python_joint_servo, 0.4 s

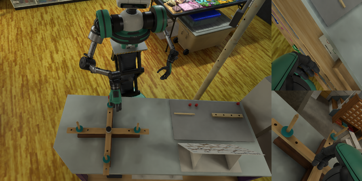R joints 26 31 -23 109 19 -89 36, 515 -217 1053, -1 0 -100, 99 -16 -1, 36, tips 15 21 124, 23 72 125, 7 72 125, -10 40 66, -22 39 59. L joints -53 25 21 132 65 -56 61, 239 218 946, 12 -90 -41, -59 -40 70, 52, tips 15 -13 124, 21 -80 125, 4 -81 125, -12 -80 121, -27 -83 110. Torso joints 411. Base. Camera 1117 -356 2077, -55 23 -80, 28 96 8
right.servo_j([0.455, 0.544, -0.395, 1.906, 0.332, -1.550, 0.637])
right.gripper.move(0.036)
right.move_thumb(0.015, 0.021, 0.124)
right.move_index(0.023, 0.072, 0.125)
right.move_middle(0.007, 0.072, 0.125)
right.move_ring(-0.010, 0.040, 0.066)
right.move_little(-0.022, 0.039, 0.059)
left.servo_j([-0.925, 0.433, 0.358, 2.305, 1.139, -0.970, 1.072])
left.gripper.move(0.052)
left.move_thumb(0.015, -0.013, 0.124)
left.move_index(0.021, -0.080, 0.125)
left.move_middle(0.004, -0.081, 0.125)
left.move_ring(-0.012, -0.080, 0.121)
left.move_little(-0.027, -0.083, 0.110)
torso.move(0.411)
base.move(0.000, 0.000, 0.000)

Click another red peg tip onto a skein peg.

right.servo_j([0.430, 0.461, -0.480, 1.668, 0.213, -1.314, 0.660])
right.move_little(-0.021, 0.039, 0.059)
left.servo_j([-0.925, 0.433, 0.358, 2.305, 1.140, -0.970, 1.071])
left.move_middle(0.004, -0.082, 0.125)
left.move_ring(-0.012, -0.080, 0.122)
left.move_little(-0.027, -0.082, 0.109)
